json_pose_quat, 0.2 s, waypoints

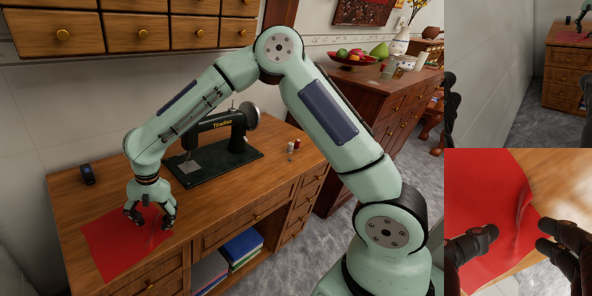R 395 -667 809, -1 -5 -100, -83 56 -2, 48, tips 0 -36 177, 15 35 178, -15 35 178. L 567 61 959, 35 -89 -31, -93 -36 -1, 152, tips 0 92 177, 15 -91 178, -15 -91 178. Camera 551 -203 1385, -55 -63 -54, -78 61 8
{"right": {"position": [0.395, -0.667, 0.809], "rotation": [0.017, 0.467, -0.884, 0.018], "gripper": 0.048, "thumb": [0.000, -0.036, 0.177], "index": [0.015, 0.035, 0.178], "middle": [-0.015, 0.035, 0.178]}, "left": {"position": [0.567, 0.061, 0.959], "rotation": [0.330, 0.665, -0.460, 0.488], "gripper": 0.152, "thumb": [0.000, 0.092, 0.177], "index": [0.015, -0.091, 0.178], "middle": [-0.015, -0.091, 0.178]}}

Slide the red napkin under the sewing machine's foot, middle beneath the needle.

{"right": {"position": [0.400, -0.663, 0.805], "rotation": [0.001, 0.451, -0.892, 0.002], "index": [0.015, 0.034, 0.178], "middle": [-0.015, 0.034, 0.178]}}
